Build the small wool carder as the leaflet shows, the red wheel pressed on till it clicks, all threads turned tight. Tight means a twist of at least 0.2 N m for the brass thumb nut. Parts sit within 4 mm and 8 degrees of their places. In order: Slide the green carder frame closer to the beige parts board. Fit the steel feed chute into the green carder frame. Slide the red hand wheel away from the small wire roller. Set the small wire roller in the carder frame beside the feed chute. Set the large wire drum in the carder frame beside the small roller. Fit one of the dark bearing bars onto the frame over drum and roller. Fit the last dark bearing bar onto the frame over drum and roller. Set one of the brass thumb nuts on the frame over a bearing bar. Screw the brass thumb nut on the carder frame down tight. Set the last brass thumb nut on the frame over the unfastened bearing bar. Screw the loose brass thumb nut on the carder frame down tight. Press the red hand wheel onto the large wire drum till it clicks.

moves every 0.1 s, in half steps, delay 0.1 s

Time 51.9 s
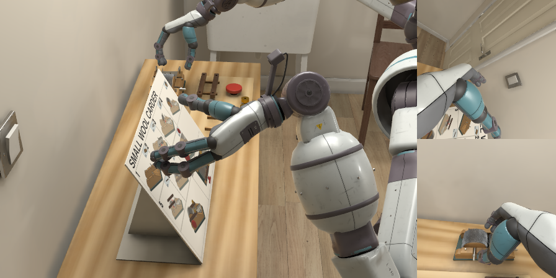C534 R476699656485593467408499539066t521514653i530601655m505601655e609649720 L485649477409516537530464589119t521513652i530370654m506370654e587722430

R533500528502536499500
R533500528502536499500e520480508
R533502528502536499500e516482506
R531504525502536499500e508486502
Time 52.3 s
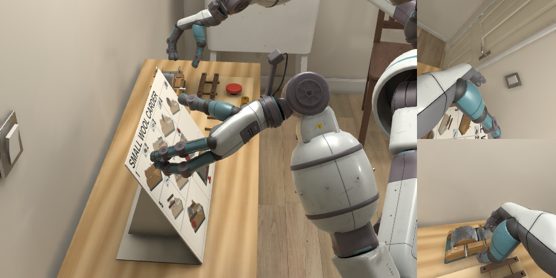C534 R483699663477593472422499562066t521514653i530601655m505601655e615646723 L485649477409516537530464589119t521513652i530370654m506370654e587722430

R530512523501536497500e506490501
R525520519501536497500e495496496
R521526517502538499500e488500493
R519536514502538499500e482506491
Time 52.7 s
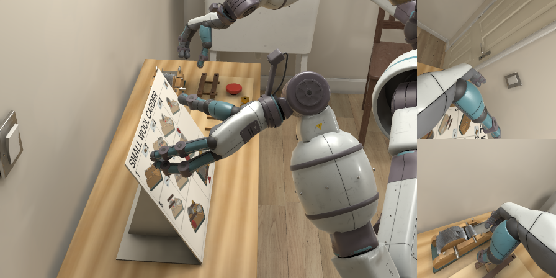C534 R489702668470593479441499581066t521514653i530601655m505601655e616644724 L485649477409516537530464589119t521513652i530370654m506370654e587722430

R515538512502536499500e477504487
R514542510501536497500
R516542509501536497500
R517544510501536497500
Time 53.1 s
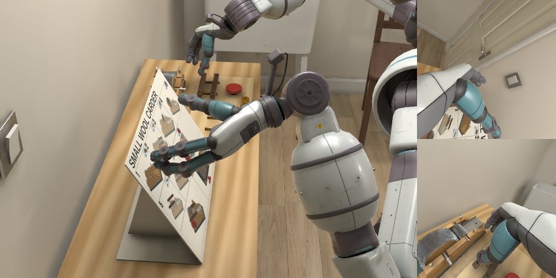C534 R492710671466593488466499594066t521514653i530601655m505601655e612645722 L485649477409516537530464589119t521513652i530370654m506370654e587722430

R514540510502536499500
R514538510502536496500e467514479
R513536508501532497500e469512480
R509528506502524499500e478510486
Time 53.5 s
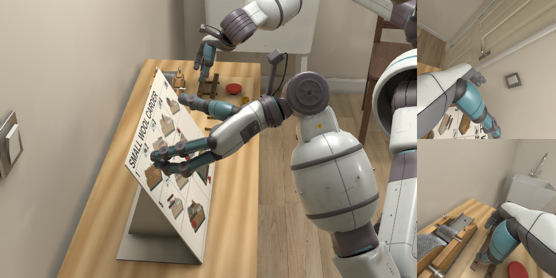C534 R496718674464593498491499600066t521514653i530601655m505601655e606649718 L485649477409516537530464589119t521513652i530370654m506370654e587722430

R508518504502516499500
R503508501
hold
hold
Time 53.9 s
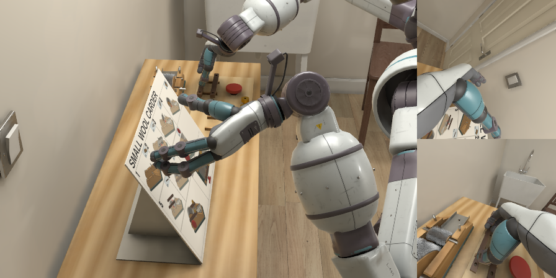C534 R497721675464593501501499600066t521514653i530601655m505601655e603651716 L485649477409516537530464589119t521513652i530370654m506370654e587722430

hold
Rt500498500i500503499m500501499
Rt500485501i500519497m500511499
Rt497465495i500540488m500531493
Rt498454485i500549480m500542487
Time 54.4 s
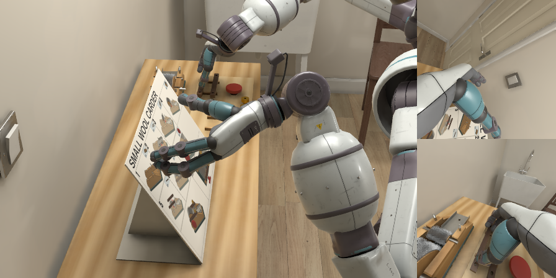C534 R497721675465594501501499600084t521506654i530612653m505607654e603651716 L485649477409516537530464589119t521513652i530370654m506370654e587722430

Rt502460480i500534483m500545479
Rt501473481i500521486
Rt502488489i500509493m501516489
Rt500495494m501506496
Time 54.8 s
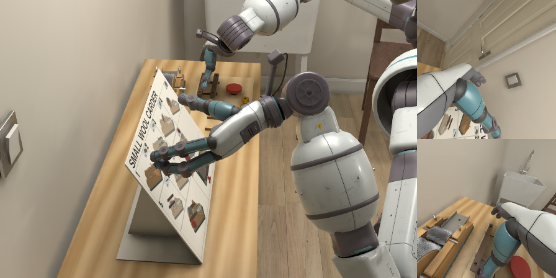C534 R497721675465594501501499600119t521458634i530657633m505656634e603651716 L485649477409516537530464589119t521513652i530370654m506370654e587722430

hold
hold
R498504501t500504502i500497503m500497503
R498510501t500505504i500495505m500495505
R496516501499500498500t500505505
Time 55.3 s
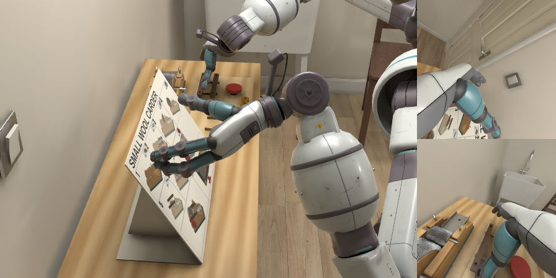C534 R497722675465594501501499600119t521456630i530659631m506660632e603651716 L485649477409516537530464589119t521513652i530370654m506370654e587722430

R494520502t500504506i500496505m500495505
R491524501t500504505i500496504m500496504
R491528501t500502502i500499500m500499500
R491526501t500506503i500495502m500497501e491506494
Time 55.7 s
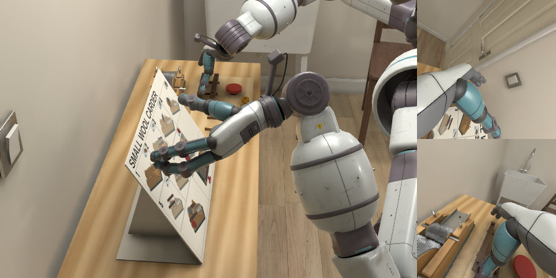C534 R495726675465594501501499600119t521462637i530653637m506653639e602654716 L485649477409516537530464589119t521513652i530370654m506370654e587722430

R493520500t500501501i500499501m500499501e495502496
Rt500503501i500497502m500498501e496506498
Rt500507503i500494503m500497501
Rt500498499i500501500m500500501
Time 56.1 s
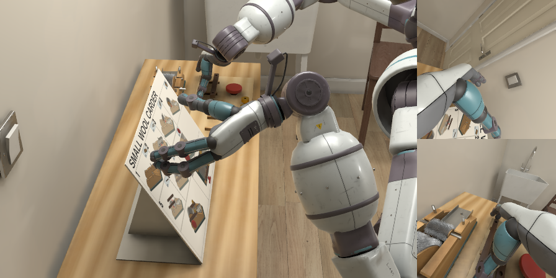C534 R494730675465594501501499600119t521466639i530650639m506651639e600656715 L485649477409516537530464589119t521513652i530370654m506370654e587722430

Rt500498499i500502499m500501500
Rt500501501i500500501m500499500
Rt500510505i500493503m500496501
Rt500500501i500499502m500498503
